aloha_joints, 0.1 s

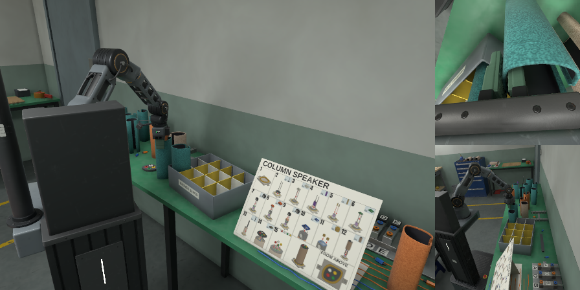R joints 58 34 103 0 43 -118, 308 -391 187, 0 0 -100, 87 -50 0, 7. Torso joints 572. Base. Camera -964 79 707, 79 -49 -36, -52 -85 2
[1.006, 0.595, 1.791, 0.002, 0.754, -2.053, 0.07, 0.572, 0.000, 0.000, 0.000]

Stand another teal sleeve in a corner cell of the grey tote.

[1.010, 0.536, 1.778, 0.002, 0.824, -2.058, 0.00, 0.572, 0.000, 0.000, 0.000]
